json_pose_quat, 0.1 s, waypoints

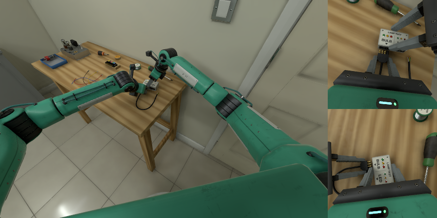R 776 -58 39, 26 45 -86, 86 -51 -1, 54. L 728 -2 18, 54 -33 -77, -51 -86 1, 31. Camera 132 -15 529, 64 -13 -76, -19 -98 0
{"right": {"position": [0.776, -0.058, 0.039], "rotation": [0.136, -0.836, -0.478, -0.231], "gripper": 0.054}, "left": {"position": [0.728, -0.002, 0.018], "rotation": [0.092, 0.909, -0.246, 0.324], "gripper": 0.031}}

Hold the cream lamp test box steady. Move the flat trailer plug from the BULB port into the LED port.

{"right": {"position": [0.776, -0.059, 0.037], "rotation": [0.136, -0.835, -0.477, -0.236], "gripper": 0.044}, "left": {"position": [0.727, -0.005, 0.018], "rotation": [0.081, 0.917, -0.220, 0.324], "gripper": 0.021}}
